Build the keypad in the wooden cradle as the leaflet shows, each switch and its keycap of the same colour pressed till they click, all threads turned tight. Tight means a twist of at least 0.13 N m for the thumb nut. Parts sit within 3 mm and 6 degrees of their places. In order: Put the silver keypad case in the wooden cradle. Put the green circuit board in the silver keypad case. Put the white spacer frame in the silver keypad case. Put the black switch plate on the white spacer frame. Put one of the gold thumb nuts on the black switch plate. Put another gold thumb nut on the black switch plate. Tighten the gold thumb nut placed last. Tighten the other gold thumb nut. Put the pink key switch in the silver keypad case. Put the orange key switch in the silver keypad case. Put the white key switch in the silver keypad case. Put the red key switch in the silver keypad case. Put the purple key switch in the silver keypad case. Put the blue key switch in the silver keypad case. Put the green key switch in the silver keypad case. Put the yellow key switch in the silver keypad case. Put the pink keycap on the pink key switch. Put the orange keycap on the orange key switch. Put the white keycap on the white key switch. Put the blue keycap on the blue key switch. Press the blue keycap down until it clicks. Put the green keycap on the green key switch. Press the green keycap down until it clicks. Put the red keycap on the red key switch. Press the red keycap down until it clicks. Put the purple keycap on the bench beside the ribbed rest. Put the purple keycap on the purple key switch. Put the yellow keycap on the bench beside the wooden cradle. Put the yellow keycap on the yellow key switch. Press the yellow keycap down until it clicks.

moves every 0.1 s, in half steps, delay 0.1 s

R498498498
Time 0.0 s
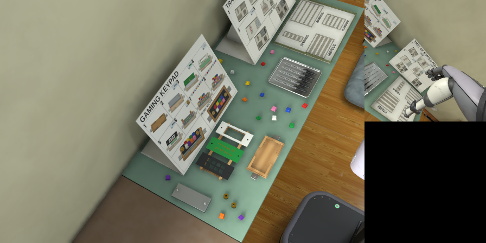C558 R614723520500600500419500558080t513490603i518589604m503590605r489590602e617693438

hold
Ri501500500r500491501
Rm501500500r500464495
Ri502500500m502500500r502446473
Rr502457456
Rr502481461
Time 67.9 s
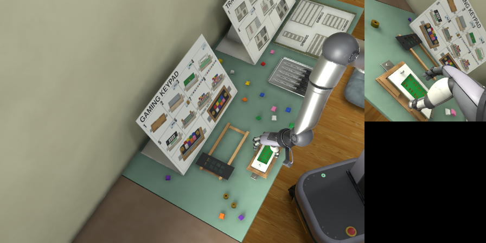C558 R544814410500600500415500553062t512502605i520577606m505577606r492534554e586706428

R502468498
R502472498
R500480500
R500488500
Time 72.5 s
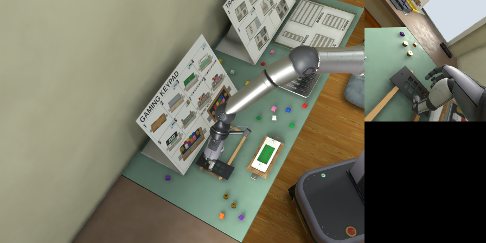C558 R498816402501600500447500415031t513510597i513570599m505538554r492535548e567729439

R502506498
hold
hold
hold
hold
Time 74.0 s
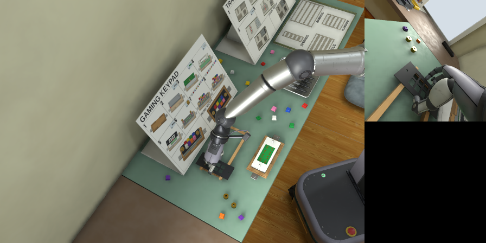C558 R498822402499600499447499415031t513510597i513569598m505538554r492535548e565733439

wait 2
Rt500501499
hold
Ri500499500
hold
Ri500500499
Rt500499500i500501500m500500501r500500501
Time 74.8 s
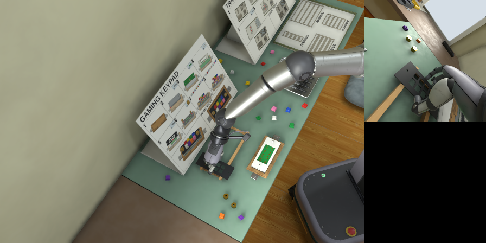C558 R498822402499600500447499415030t513510595i513569596m505538554r492535548e565733439

Rt500498500i500502500m500499502
Rt500499499i500501500m500499503r500499502
R504508501t500501499i500499500m500500501r500500501
R504510503t500502499i500498500
R506510503i500498500m500501498r500501499
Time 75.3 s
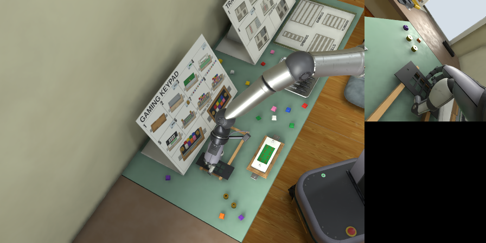C558 R498822402499600500447499415031t513510594i513570595m505537556r492535550e565734439

hold
Rt500502499r500500499
Rr500500499
Rt500503499i501496499
hold
Rt500502499
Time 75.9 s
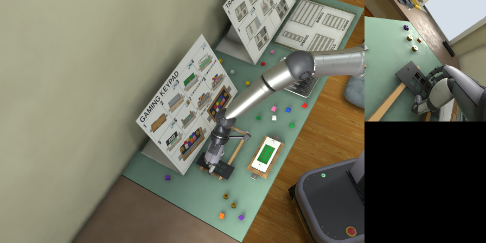C558 R498823402499600500447499415031t513511593i513570594m505538554r492536548e565734439

hold
Ri500496499
Rt500503499
R502502500
R502496500
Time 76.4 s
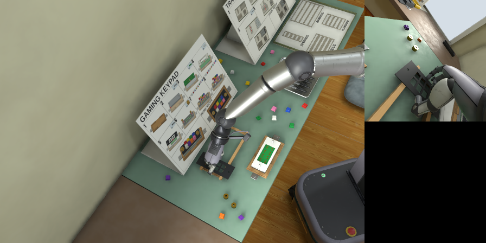C558 R499823402500600500447500415031t513510592i513569593m505538554r492536548e565734439

R502482500500502500500
R502470500500506500500
R504460499500518500500
R510458500500530500500
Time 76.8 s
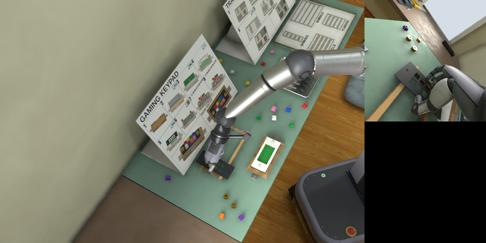C558 R498820402500600500445500416031t513510592i513569593m505538554r492536548e566730439

R516458503500540500500
R521462506500544500500
R529468509500544500500
R535474510502544500500
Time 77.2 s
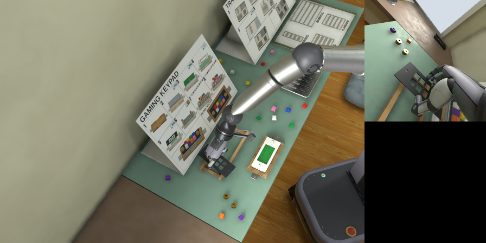C558 R501813403500600500427500432031t513510592i513569593m505538554r492536548e571720437

R541480511502546500500
R543486511500546500500
R545492512500546500500
R544496514500544498500e516472515
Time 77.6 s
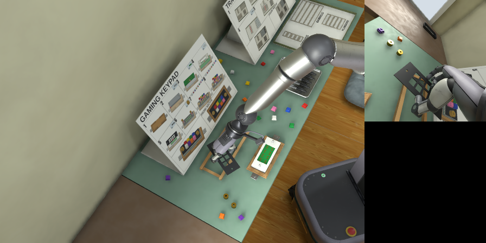C558 R507810405500600500413500452031t513510592i513569593m505538554r492536548e575714437

R542498513500544498500e512478514
R542500513500544500500e512480510
R544500514502546500500e514484500
R545500512502546500500e518484489
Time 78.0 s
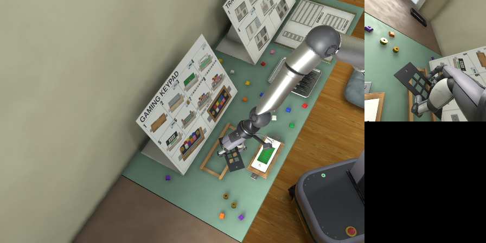C558 R514810407500600500403500477031t513510592i513569593m505538554r492536548e578710440

R545500512500546500500
R545500512500546500500
R545498512500544500500
R544498514502544498500
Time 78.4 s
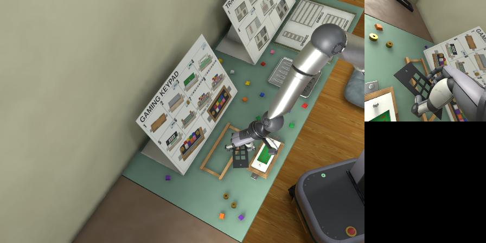C558 R521810410500600500400500506031t513510592i513569593m505538554r492536548e581707438

R542498513502544500500
R542502513500546500500
R541502511500544500500
R539504511500540500500
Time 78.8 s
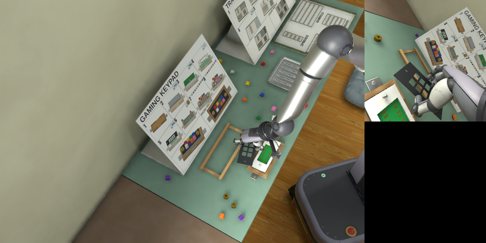C558 R530810412500600500407500536031t513510592i513569593m505538554r492536548e584705433

R539508511500530498500
R537514510500520498500
R527518507
R517520505
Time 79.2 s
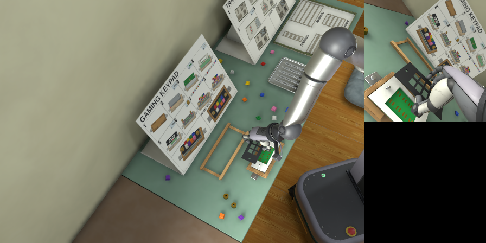C558 R536812414500600500414500551031t513510592i513569593m505538554r492536548e585705432

R508516501
hold
hold
hold
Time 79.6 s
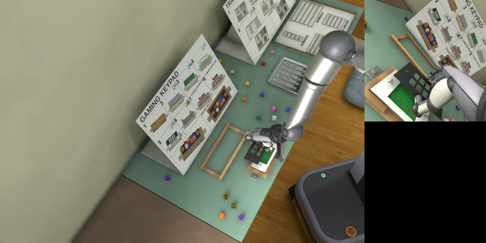C558 R538815415501600500415501552031t513510592i513569593m505538554r492536548e584706430

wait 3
R512494492495500507500
R523492484487500514500e518488489
R535498474485500514500e512492492
R538504470488500510500e504500490
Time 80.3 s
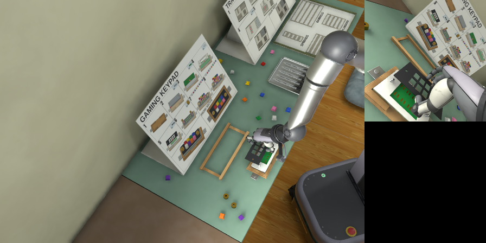C558 R539814413497600497415499552031t513510592i513569593m505538554r492536548e586705429

R528514478
R514518488
hold
hold
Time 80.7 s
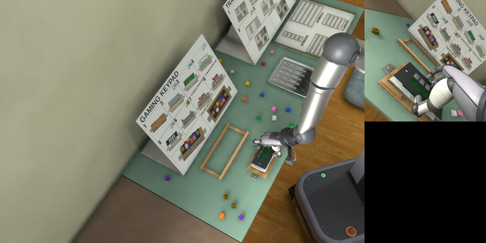C558 R544816409493599492415498552031t513510592i513569593m505538554r492536548e586706427

R500500500500500502500
hold
R502500500
hold
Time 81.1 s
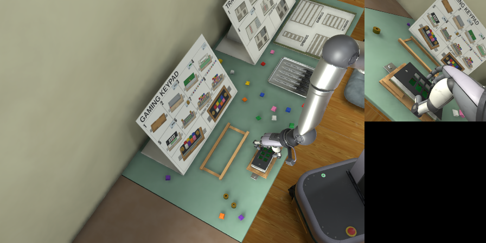C558 R544817409492599492415497552031t513510592i513569593m505538554r492536548e586706427

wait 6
R500500500
R500502500
R500504498
R502504498t499503500i501496499
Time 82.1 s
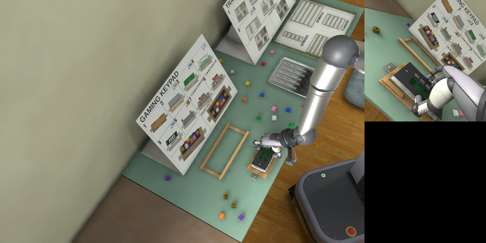C558 R544817409492599492415497552031t513510592i513570593m505538554r492536548e585707426

hold
hold
hold
R500502500
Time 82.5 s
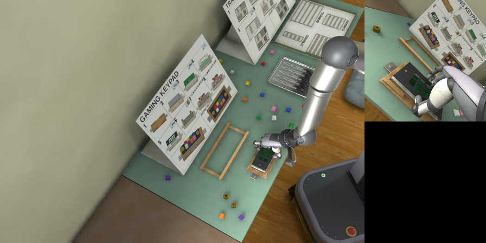C558 R544818409492599492415497552031t513510592i513569593m505538554r492536548e585707426

R500504500
R500508498
R502508498
Re493506503
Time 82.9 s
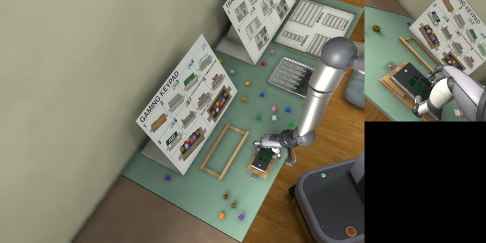C558 R544819409492599492415497552031t512510592i513569593m505538554r492536548e585708426

R502504500
Re490504510
hold
hold
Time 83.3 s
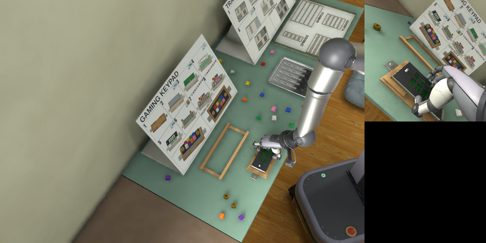C558 R544820409492599492415497552031t512510592i513569593m505538554r492536548e583709427

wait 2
Rt500503500i500497500
Rt500501500i500499500
Rt502499501i500501501
Rt501497503i500503503
Rt499497503
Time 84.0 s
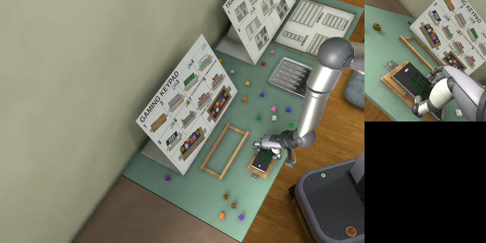C558 R544820409492599492415497552031t513510592i513569593m505538554r492536548e583709427

Rt499498502
Rt499499501m500499503r500499502
R500496498t500499500i500501500m500499505r500499504
Rt500499500m500500505r500498505
R500492498m500500504r500499505
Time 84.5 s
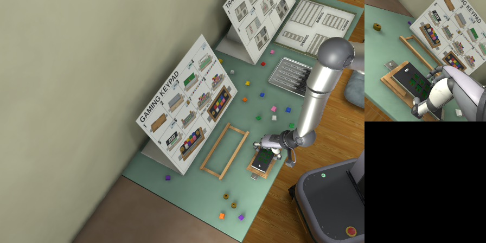C558 R544819409492599492415497552036t512506595i513573596m505537558r492535551e583709427

R502488500m500500503
R502482500
R502476500r500500501
R502470500m500500501
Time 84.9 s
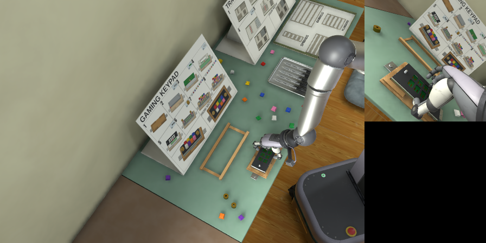C558 R544817409492599492415497552036t512506595i513573596m505537562r492534555e585707428

R502466500
R502464498
R500464498
R500470498
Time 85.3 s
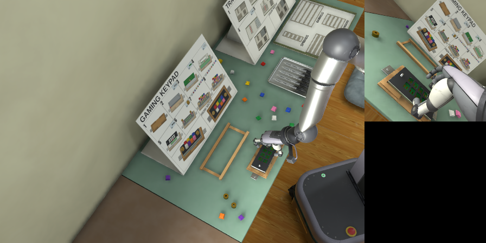C558 R544811409492599492415497552036t512506595i513573596m505537562r492534555e587703431

R500478500
hold
hold
hold
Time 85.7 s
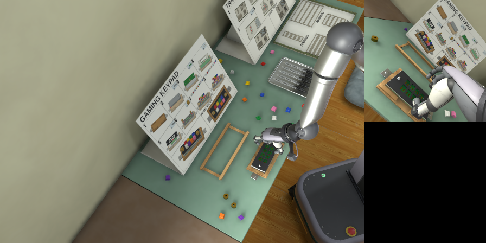C558 R544808409492599492415497552036t512506595i513573596m505537562r492534555e589701433

Rt500499500
Rt501499501i500501502m500500501
Rt501496505i501506506m500501512
Rt502491508i504511508m499514531
Rt501487507i505512506m499539539
Rt500489503i505508503m500549529
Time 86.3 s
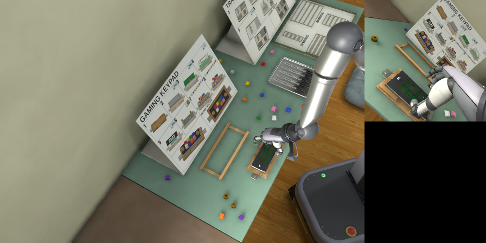C558 R544808409492599492415497552045t513501600i514580602m505538577r492534555e589701433

Ri504503500m501536511
Rt499497499i502501500m501520501
Ri501501500
hold
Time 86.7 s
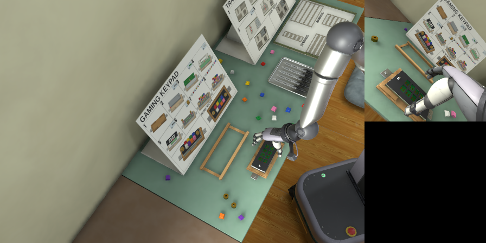C558 R544808409492599492415497552080t513490603i520589604m505587605r492534555e589701433

hold
R488498486500498500500t500514502i500488501m500491500
R473498471t500518502m500488500
R448498448502492498500t500516501i500488500m500488500
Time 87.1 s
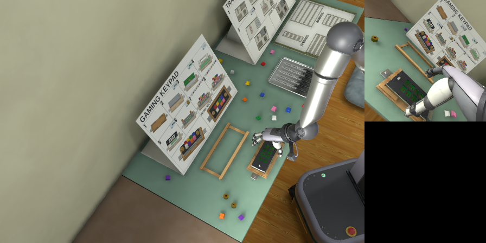C558 R543808409492599492415497552080t513492603i520586605m505587605r492534555e588701433

R427500429505486497500t500512500i500489500m500488500
R413500414507482495500t500511500i500488500m500488500
R406498409507482495500t500511500i500488500m500488500
R404498406507480495500t500504500i500490500m500489500
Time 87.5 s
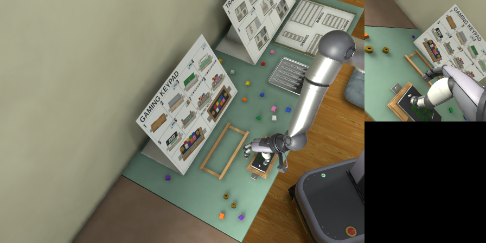C558 R530808396495600494411498545043t513513605i520567605m505569605r492534555e580710429

R404500406507480495500t500503500i500495500m500495500
R408508411507480495500t500499500i500499500m501500500
R416516421505482497500t500505499i500498499m500498499r500500499
R439534441504486499500t500503500i500499500m500498500r500500501
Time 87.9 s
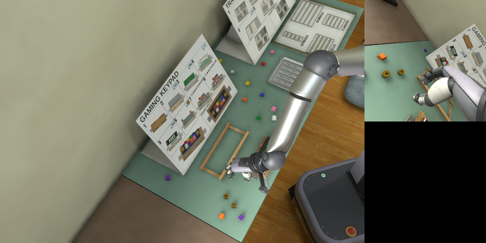C558 R513809380500600499406500534033t513516605i520561605m505562605r492534555e573727424

R462546463t500503500i500498500m500498500r500501500
R483546481502496500500t499500500i500500501r500500501
R493534493500498502500
R500520498
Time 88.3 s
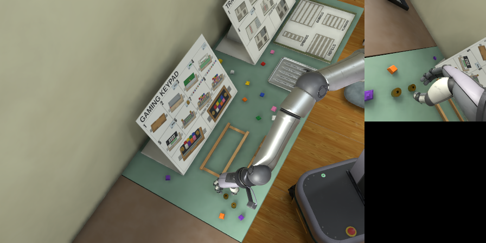C558 R506816374501600500405501530028t513519604i520559605m505560605r492534556e571737420

R502508500
Ri500500499
hold
hold
hold
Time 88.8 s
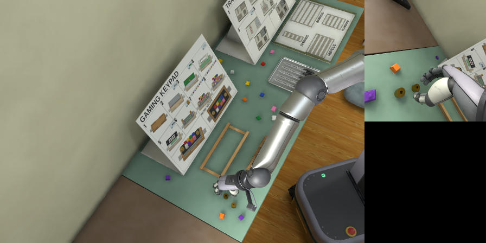C558 R506818373500600500404500529028t512519604i520560605m505560605r492534556e571739419

hold
Rt501500500
R502496500
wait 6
R502506500
R502512498
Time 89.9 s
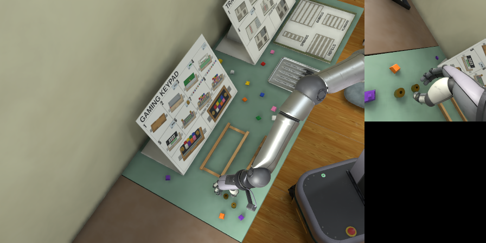C558 R506818374500600500404500529028t513519604i520560605m505560605r492534556e571739420

R502518498
R500518498
R502514500
R502508500
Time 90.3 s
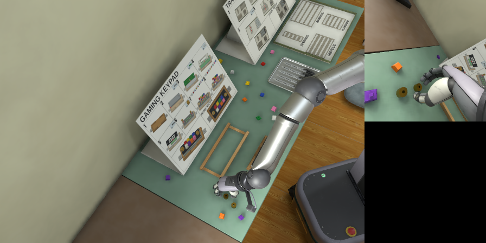C558 R506821373500600500404500529028t513519604i520560605m505560605r492534556e571741419

R502502500
hold
hold
Rt500504500i500497500m500496500
Rt500511500i500489500m500488500
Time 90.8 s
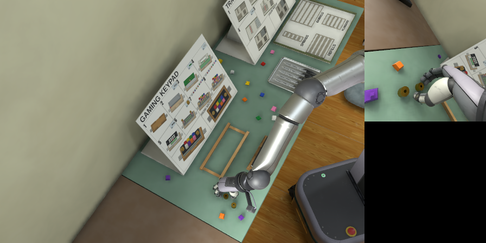C558 R506822373500600500404500529028t513519604i520560605m505560605r492534556e571742419

hold
Rt500502500i500499500m500499500r500500499
Rt500506498i499499499m500499498r500500498
Rt501507498r500500497
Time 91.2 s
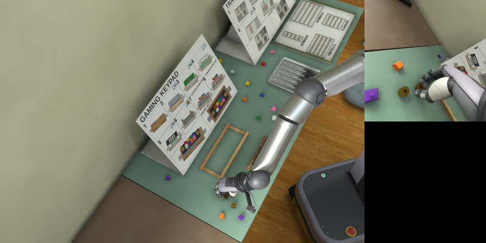C558 R506822373500600500404500529013t513526605i520552605m505551606r492534556e571742419

Ri500496499m500496499
Ri500495499r500500498
Rr500500498
Rt500506498r500500498
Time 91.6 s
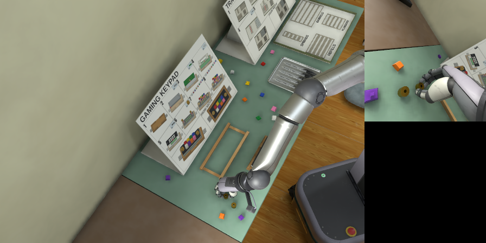C558 R506822373500600500404500529012t513528604i520553605m505551605r492534553e571742419

Rt500507498r500500498
Rr500500498
R502496500m500497499r500500498
R502480500r500500498
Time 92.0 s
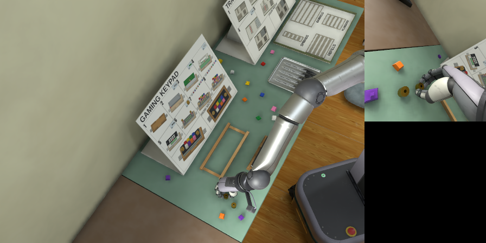C558 R506822373500600500404500529011t513528604i520552605m505551605r492534550e571742419

R504460503
R514436513500504500500e510440512
R529422529500508500500r500501499
R554432554500512500500
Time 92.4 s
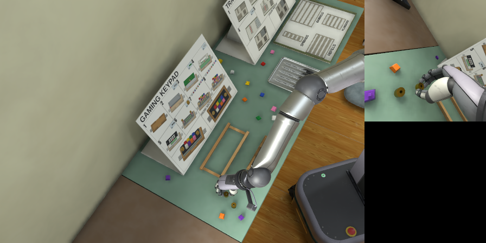C558 R506817374500600500405500530011t513528604i520552605m505551605r492534549e571737420

R574456576500514500500
R586480590500516498500
R591492595500516498500t501507498r500501499
R593498597500516498500e539426535
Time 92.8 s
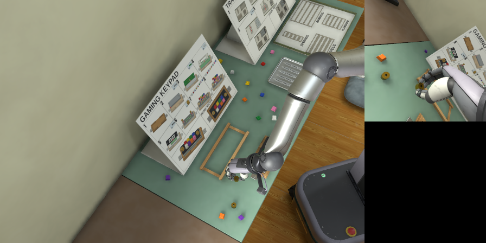C558 R517808385499600500407500537011t513528604i520552605m505551605r492535548e575719427

R593498597502516498500
R593500597502516498500
R591500595502516498500
R586502592500514500500
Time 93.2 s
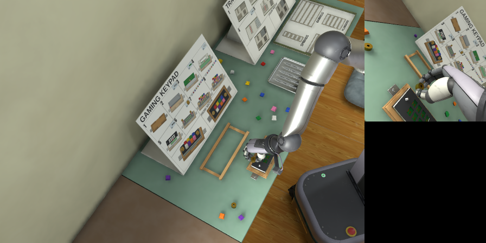C558 R533807402500600500411500546011t513528604i520552605m505551605r492536547e583707433

R581502585500512500500
R569508571500508498500
R554516554e516486503
R533522534
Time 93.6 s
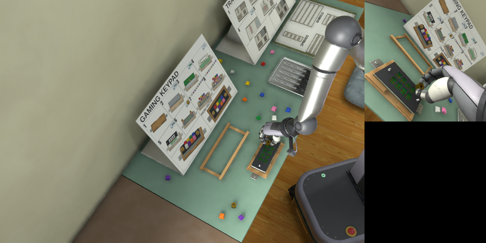C558 R548808417500600499415500552011t513528604i520552605m505551605r492536547e589700437

R517522517
R507516505502502500500
hold
hold
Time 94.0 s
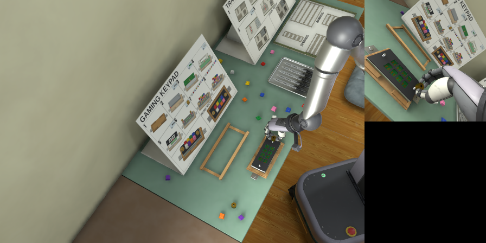C558 R552812422500600500415500553011t513528604i520552605m505551605r492536547e589700436

R500498498500500500500
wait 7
R500500498
hold
hold
R500500500
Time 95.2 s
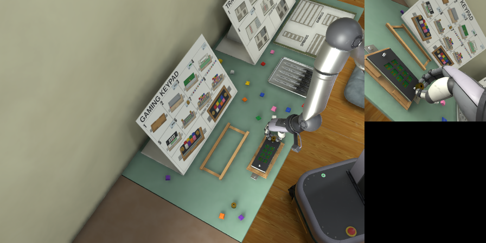C558 R552812422500600500415500553011t513528604i520552605m505551605r492536547e588700435

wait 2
R500502498
R500506498
R500508498
R502508500
